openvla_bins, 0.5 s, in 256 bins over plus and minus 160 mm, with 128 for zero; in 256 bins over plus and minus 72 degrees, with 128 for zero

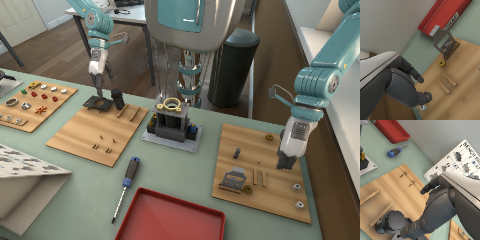R -283 -127 684, -1 67 74, -19 73 -66, 57, tips 15 -2 124, 15 96 125, 6 44 74. L 285 111 505, 11 64 76, 39 -73 56, 15, tips 15 -26 125, 15 -68 126, 7 -44 75. Base. Camera 567, 1 -67 -74

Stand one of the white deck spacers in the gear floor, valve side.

128 128 128 128 128 128 152 128 128 128 128 128 128 128 128 128 185 176 140 121 92 83 40 128 128 128 128 128 128 128 128 128 128 128 128
